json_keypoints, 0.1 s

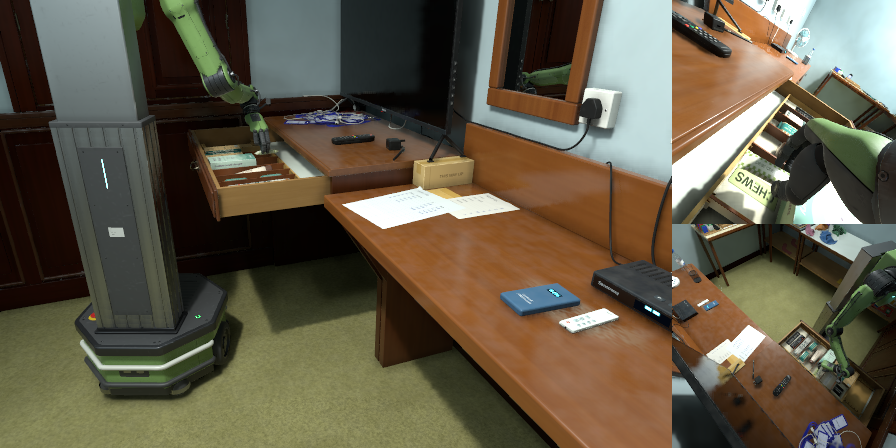R 287 -397 769, -2 -6 -100, -92 -40 4, 19, tips 15 28 124, 24 61 125, 6 63 125, -10 43 56. Base. Camera -1505 -691 1226, 92 1 -39, 1 -100 0
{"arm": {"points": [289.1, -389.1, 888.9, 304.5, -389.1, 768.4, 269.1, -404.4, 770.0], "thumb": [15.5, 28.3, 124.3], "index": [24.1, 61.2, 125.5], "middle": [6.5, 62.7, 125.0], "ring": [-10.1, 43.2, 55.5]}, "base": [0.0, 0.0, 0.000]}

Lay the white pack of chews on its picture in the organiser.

{"arm": {"points": [287.7, -390.7, 879.8, 296.5, -392.9, 759.6, 274.6, -402.3, 760.5], "thumb": [16.5, 41.1, 121.1], "index": [23.0, 54.7, 123.5], "middle": [6.1, 57.1, 122.9], "ring": [-10.1, 43.2, 55.4]}}
